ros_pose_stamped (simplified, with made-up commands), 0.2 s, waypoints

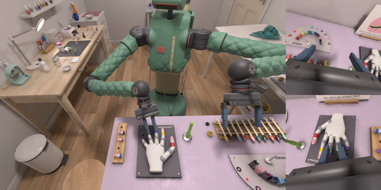R 816 38 75, 56 37 -74, 56 -83 1, 26. L 774 388 192, 68 16 -72, 24 -97 1, 110. Base. Camera 1156 131 675, -67 -24 -71, -27 96 -7
right_pose: {position: {x: 0.8162, y: 0.0376, z: 0.0750}, orientation: {x: -0.892, y: -0.273, z: -0.346, w: 0.102}}
right_gripper: {position: 0.0257}
left_pose: {position: {x: 0.7743, y: 0.3883, z: 0.1925}, orientation: {x: -0.920, y: -0.111, z: -0.373, w: 0.042}}
left_gripper: {position: 0.1100}
base: {forward: 0.0000, left: 0.0000, turn_left: 0.000}

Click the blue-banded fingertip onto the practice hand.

right_pose: {position: {x: 0.8364, y: 0.0180, z: 0.0755}, orientation: {x: -0.864, y: -0.347, z: -0.338, w: 0.133}}
left_pose: {position: {x: 0.7742, y: 0.3884, z: 0.1924}, orientation: {x: -0.920, y: -0.111, z: -0.373, w: 0.042}}
